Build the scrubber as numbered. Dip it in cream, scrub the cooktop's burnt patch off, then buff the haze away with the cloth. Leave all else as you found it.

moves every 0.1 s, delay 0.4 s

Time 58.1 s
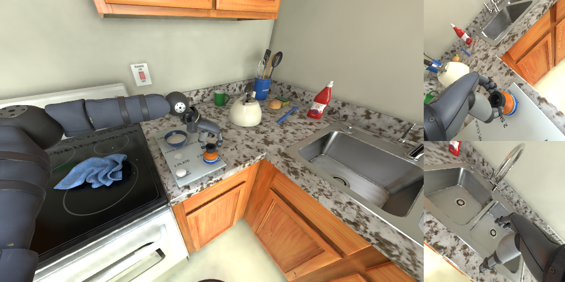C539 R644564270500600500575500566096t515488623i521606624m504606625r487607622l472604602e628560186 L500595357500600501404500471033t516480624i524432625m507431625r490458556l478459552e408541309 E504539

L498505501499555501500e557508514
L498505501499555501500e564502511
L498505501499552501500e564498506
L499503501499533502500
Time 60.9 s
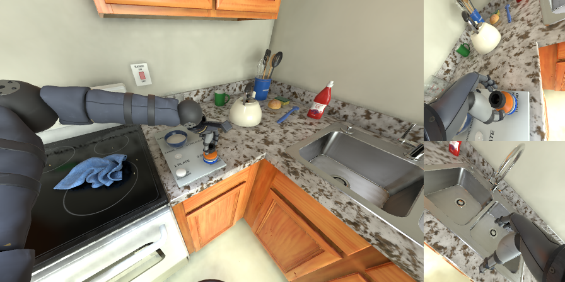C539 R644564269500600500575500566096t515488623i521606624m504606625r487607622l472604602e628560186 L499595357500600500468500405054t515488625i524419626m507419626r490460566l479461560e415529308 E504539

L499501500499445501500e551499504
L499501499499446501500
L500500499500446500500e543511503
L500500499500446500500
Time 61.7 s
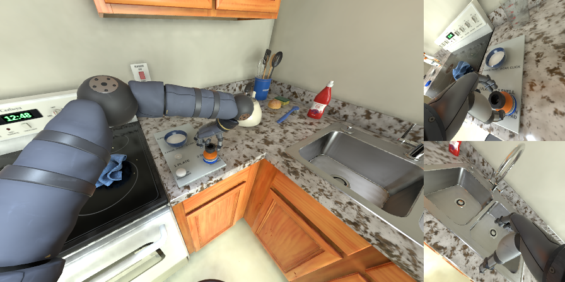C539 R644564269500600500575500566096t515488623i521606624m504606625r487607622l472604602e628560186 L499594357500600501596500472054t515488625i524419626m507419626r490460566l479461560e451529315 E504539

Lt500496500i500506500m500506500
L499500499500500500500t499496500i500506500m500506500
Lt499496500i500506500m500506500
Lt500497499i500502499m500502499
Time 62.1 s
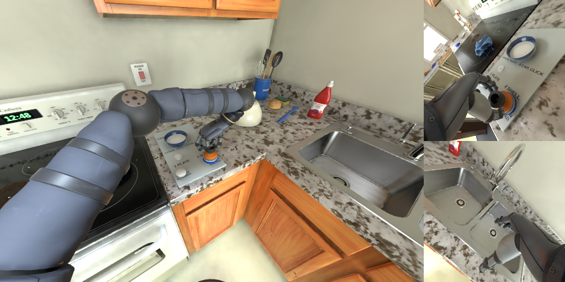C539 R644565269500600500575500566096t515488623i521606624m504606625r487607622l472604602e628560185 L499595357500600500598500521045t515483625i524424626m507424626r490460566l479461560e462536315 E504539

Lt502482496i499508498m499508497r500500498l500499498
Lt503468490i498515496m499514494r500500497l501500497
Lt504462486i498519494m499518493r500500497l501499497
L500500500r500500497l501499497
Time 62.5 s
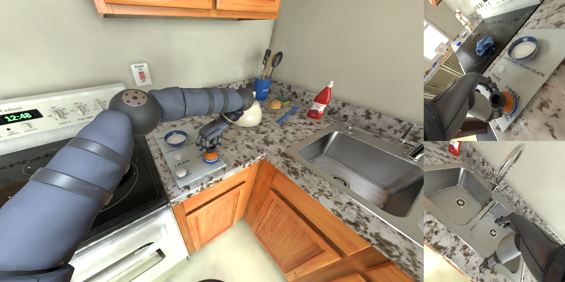C539 R644565269500600500575500566096t515488623i521606624m504606625r487607622l472604602e628560185 L499594357500600500598500521037t515481625i524430626m507429626r490460566l479461560e462535315 E504539

L500502500500516500500t503463487i497520494m500519493r500500497e489502502
L500503501500539500500r500500497l500500498e478489500
L499504501500552499500t503463486r500500497l500500498
L499506501500555500500e465479497
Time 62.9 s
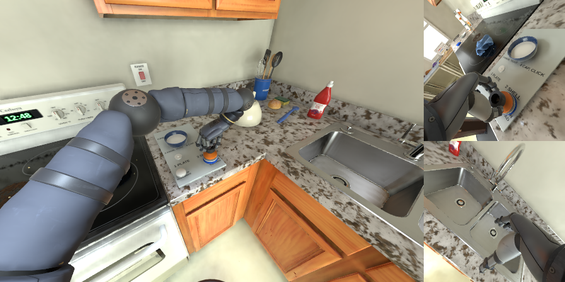C539 R644565269500600500575500566096t515488623i521606624m504606625r487607622l472604602e628560185 L499595357500600500598500521033t516478624i525430625m506429625r490460563l479460557e462535315 E504539

L499508501500556500500t505463486r500499497l500499498e460488498
L499509502499556500500
L499510502499556500500
L499512502499556500500r500499499l500499498e451504495
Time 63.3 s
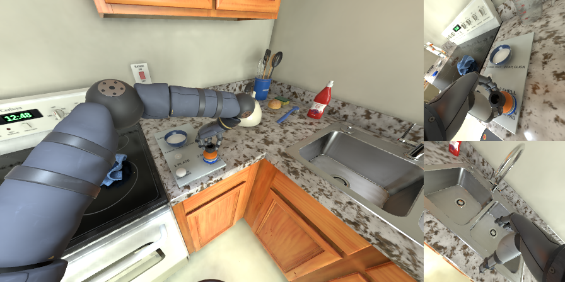C539 R644564270499600500575500566096t515488623i521606624m504606625r487607622l472604602e628560186 L499595357500600500594500465033t515478624i524431625m506430625r490460559l479460554e454531315 E504539

L500513502499556500500e451509493
L500515502499556501500e453515492
L500516501499552501500t503462486r499498499e460519493
L500517501499547500500e469518494
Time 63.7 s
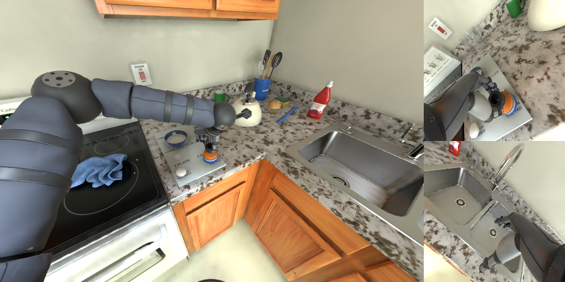C538 R644564270499600500575500566096t515488623i521606624m504606625r487607622l472604602e628560187 L499595358500600501537500407033t515479624i524431625m506430625r490459557l478459552e435527314 E504539

L500517501499544500500
L500517501499541500500
L500517501498538501500
L500517501498537501500e498524505
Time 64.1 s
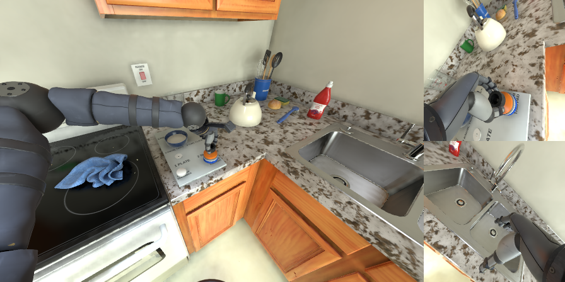C538 R645564270500600500575500566096t515488623i521606624m504606625r487607622l472604602e628560187 L500596358500600501460501408032t518479624i523432625m506432624r490457556l478458550e417530311 E504539

L500517500499538501500e502528507
L500517499499540501500e507532509
L500517499499543501500t494462486m500513495e516532512
L499517499499548501500e528528515
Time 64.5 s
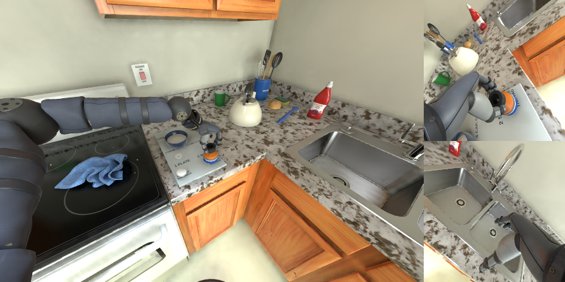C538 R645564270500600500575500566096t515488623i521606624m504606625r487607622l472604602e628560187 L500596358500600501416501445031t524479624i523432625m506434623r490457556l478458550e409537309 E504539

L499516498499553501500e540523517
L499516499499556501500e549518515
L498516500499557501500e558511513
L497516500499558502500e566508509
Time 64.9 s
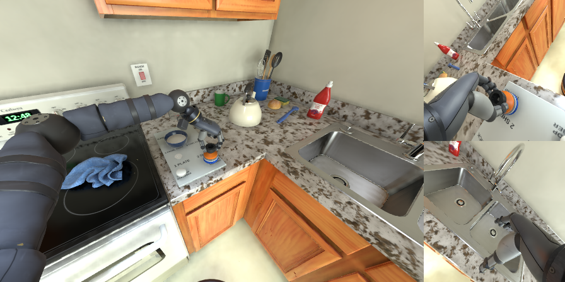C538 R644564270500600500575500566096t515488623i521606624m504606625r487607622l472604602e628560186 L500596358500600501400500501029t530478623i523431625m505436623r490457556l478458550e412547313 E504539

L497515500499553501500e562504503
L498515501499532501500
hold
L497514503500503501500
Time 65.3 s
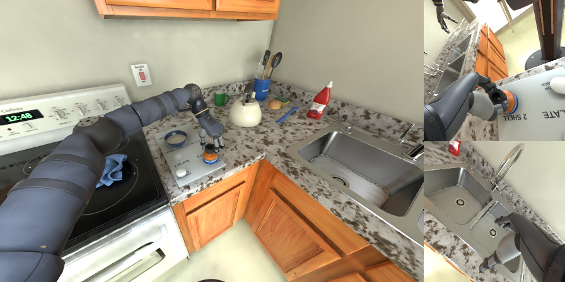C538 R644565270500600500575500566096t515488623i521606624m504606625r487607622l472604602e628560186 L500597358501600501432500573028t534476622i522430625m505437622r490457556l478458550e432553319 E504539

hold
L498513503
L499507501
L500502500
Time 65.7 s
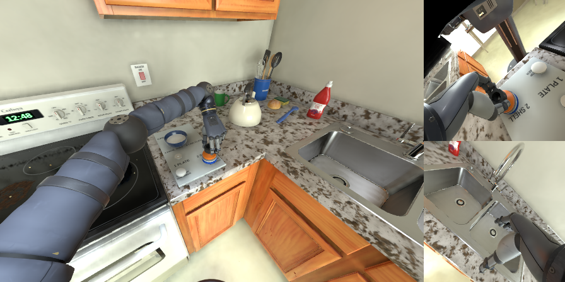C538 R644564270499600500575500566096t515488623i521606624m504606625r487607622l472604602e627560187 L500597357501600500463500593026t537475622i522430625m505438622r490457556l478458550e449552320 E504539

L500501500
Lt493475493i499514496m501509497
Lt500492499i499505499m500504499
L499502500t503500499i499500500m500501499
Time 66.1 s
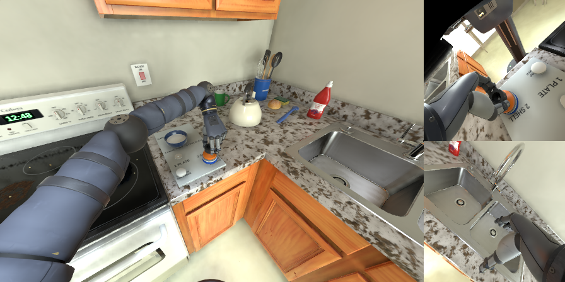C539 R644564270500600500575500566096t515488623i521606624m504606625r487607622l472604602e628560186 L500596357500600500463500593027t535476622i522430625m505437623r490457556l478458550e449551320 E504539

Lt503501499i500498500m500499500
L499500500t502502499i500497500m500498500
L499491500t500503500i500496500m500495500
L499481499500499500500t491506501i500493500m500490501r500501502l500501501
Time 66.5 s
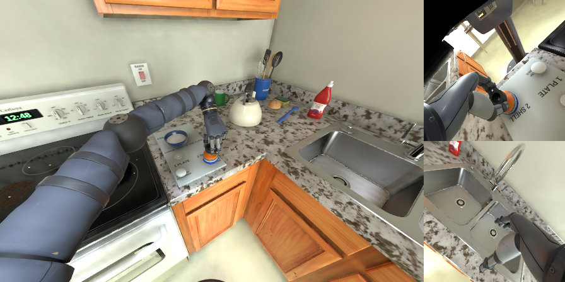C539 R644564269500600500575500566096t515488623i521606624m504606625r487607622l472604602e628560186 L501596356500600500464500593031t533478623i523430625m505435623r490457556l478458550e449551319 E504539

L496476497500494500500t487507502i501494500m501489502r500502506l501502505
L490477493500487500500t487505502r500502504l500502504
L481487488501475500500t490502501m501496501r501503504l501501506e442492496
L473497483500465500500t493500500r501502504
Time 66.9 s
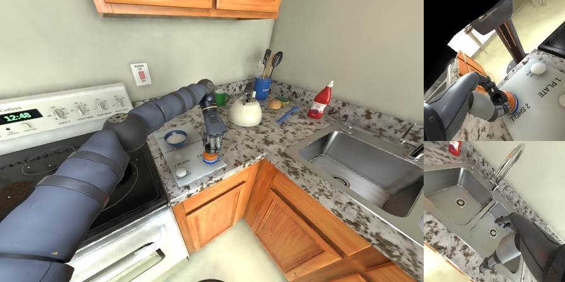C539 R644564269500600500575500566096t515488623i521606624m504606625r487607622l472604602e628560186 L500593356500600500464500593038t534481623i522425626m505431623r490457556l478458550e449551319 E504539

L469502479499459499500l501500504
L468502477500455499500t498500500m500499500r500500502e419501470
L467502476500454499500t499500500r499500502e424496461
L467502476500454499500r499499501e433496456
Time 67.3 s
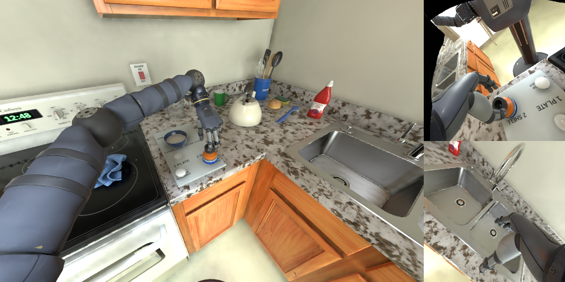C539 R644564269499600500575501566096t515488623i521606624m504606625r487607622l472604602e627560186 L495586352499600501440499580051t519487625i523421626m506421625r490460562l478461557e435546318 E504539

L471503479499458499500r500499501e447495457
L476504483499464499500r500499501
L485508488499477500500
L493510494500490500500
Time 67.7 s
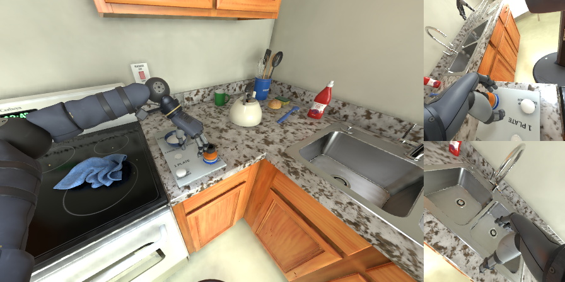C539 R645564269499600500575500566096t515488623i521606624m504606625r487607622l472604602e628560186 L481587343499600501403499526051t516486624i523421626m506420625r490461565l479460559e401546306 E504539

L498509499500496500500
L499505500
L499502500
hold
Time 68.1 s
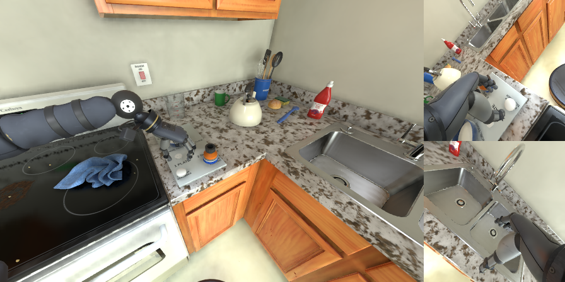C539 R645564269500600500575500566096t515488623i521606624m504606625r487607622l472604602e628560186 L472589336500600500402500482051t516486624i523421626m506420625r490460566l479460559e384545290 E504539

hold
hold
L500507499
L499514499
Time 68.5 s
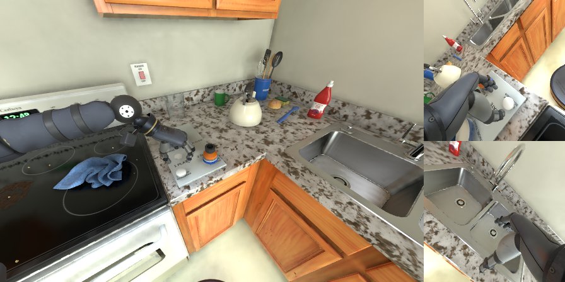C539 R644564269500600500575500566096t515488623i521606624m504606625r487607622l472604602e628560186 L472591336500600500402500480051t516486624i523421626m506420625r490460566l479460559e382546289 E504539

L498522499
L498526499
L499525499
L500520499
L500514500e501500501
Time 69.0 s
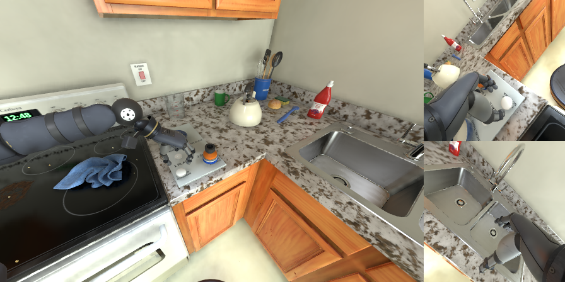C539 R644564269500600500575500566096t515488623i521606624m504606625r487607622l472604602e628560186 L471594336500600500402500480051t516486624i523421626m506420625r490460566l479460559e382547289 E504539

L500509500t499496500i500504500m500504500e501500501
L500504500t499495500i500505500m500505500
L500503500t500495500i500505500m500505500
Lt500496500i500506500m500505500
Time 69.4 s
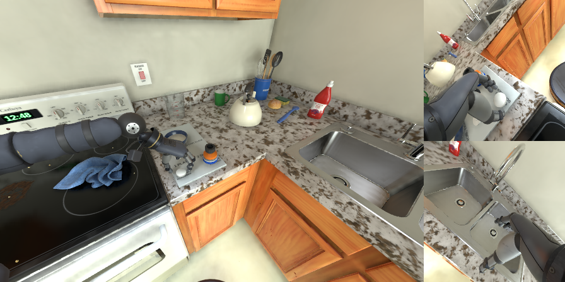C539 R644564269500600500575500566096t515488623i521606624m504606625r487607622l472604602e628560186 L471604335500600500402500480051t516486624i523421626m506420625r490460566l479460559e382551289 E504539

Lt500496500i500506500m500505500
Lt500496500i500506500m500505500
Lt500496500i500506500m500505500
Lt500500499i500501500m500505500
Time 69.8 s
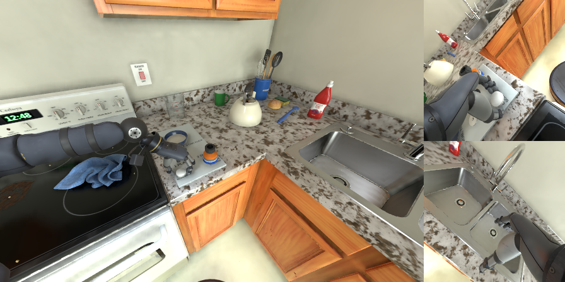C539 R644564269500600500575500566096t515488623i521606624m504606625r487607622l472604602e628560186 L471607335500600500402500480042t515482624i523425626m506425625r490460566l479460559e382551289 E504539

Lt500496499i500502499m500501499
Lt501490499i500504499m500502499r500500498l500500499
Lt501485497i499506498m500504498r500500497l500500497
Li499507498m500505498r500500497
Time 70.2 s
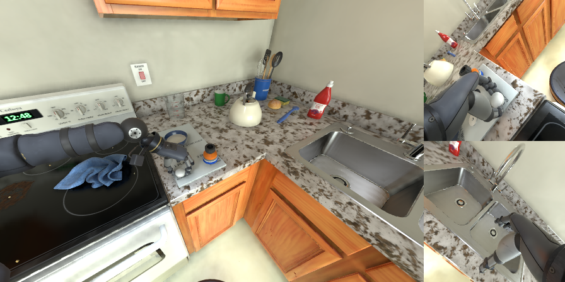C539 R644564269500600500575500566096t515488623i521606624m504606625r487607622l472604602e628560186 L471607335500600500402500480034t515479625i524431626m506430626r490460566l479460559e382552289 E504539

Lt501486497i499508498m500507498r500500497l501500497
L500498500i499509498r500500497
L500489500r500500497l501499498
L500478500500499500500r500500497l500500498
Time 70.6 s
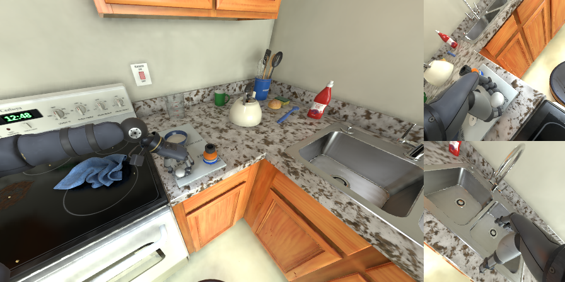C539 R644564269500600500575500566096t515488623i521606624m504606625r487607622l472604602e628560186 L471607335500600500402500480032t515478624i524432626m506431625r490460564l479460558e382552289 E504539

L500464500500497500500
L503455501499494500500r500499497l500500498e502480499
L516458511500486500500
L532468522500477501500
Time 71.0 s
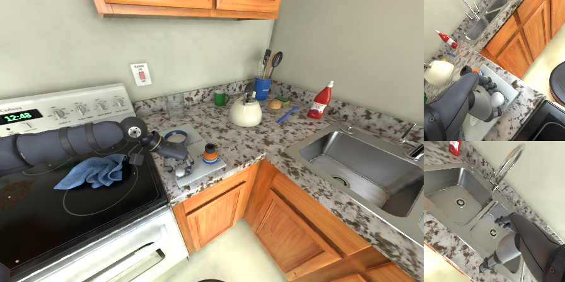C539 R644564269500600500575500566096t515488623i521606624m504606625r487607622l472604602e628560186 L471605335500600500402500480031t515478624i524432625m506431625r490460561l479460555e382551289 E504539

L545484532499471501500r499499499l500499499
L551496536500468500500
L547502533501471500500e548478529
L538502527501477499500r500498499l500499499e543483522
